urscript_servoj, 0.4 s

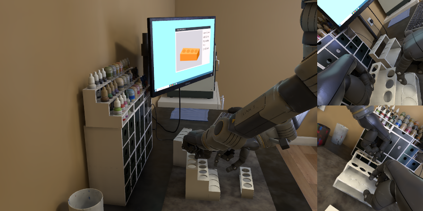R joints -56 -7 -2 81 -72 -43 97, 395 56 78, 45 20 -87, 88 7 47, 13, tips 16 32 121, 15 77 125, 6 44 74, -10 40 66, -22 39 59. L joints 46 69 -130 80 34 10 33, 488 79 122, 19 -29 -94, -51 78 -35, 0, tips 21 -44 81, 17 -49 125, 6 -44 74, -10 -40 66, -22 -39 60. Torso joints 682. Camera 468 880 537, 17 -94 -29, -98 -18 -1
servoj([-0.9784, -0.1274, -0.0302, 1.4111, -1.2597, -0.7455, 1.6991]) # right
rq_move(221) # right
set_thumb([0.016, 0.032, 0.121]) # right
set_index([0.015, 0.077, 0.125]) # right
set_middle([0.006, 0.044, 0.074]) # right
set_ring([-0.010, 0.040, 0.066]) # right
set_little([-0.022, 0.039, 0.059]) # right
servoj([0.7943, 1.2077, -2.2737, 1.4017, 0.5864, 0.1770, 0.5772]) # left
rq_move(255) # left
set_thumb([0.021, -0.044, 0.081]) # left
set_index([0.017, -0.049, 0.125]) # left
set_middle([0.006, -0.044, 0.074]) # left
set_ring([-0.010, -0.040, 0.066]) # left
set_little([-0.022, -0.039, 0.060]) # left
set_torso([0.682])

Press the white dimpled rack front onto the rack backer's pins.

servoj([-1.0095, -0.4051, 0.0944, 1.7809, -1.0311, -0.6679, 1.4422]) # right
rq_move(183) # right
set_thumb([0.015, 0.018, 0.125]) # right
set_index([0.015, 0.076, 0.125]) # right
set_ring([-0.010, 0.041, 0.066]) # right
set_little([-0.021, 0.039, 0.060]) # right
servoj([0.8429, 1.2026, -2.2147, 1.4905, 0.5885, 0.0442, 0.5648]) # left
set_thumb([0.021, -0.045, 0.081]) # left
set_index([0.016, -0.056, 0.126]) # left
set_middle([0.006, -0.043, 0.075]) # left
set_ring([-0.010, -0.040, 0.067]) # left
set_torso([0.681])
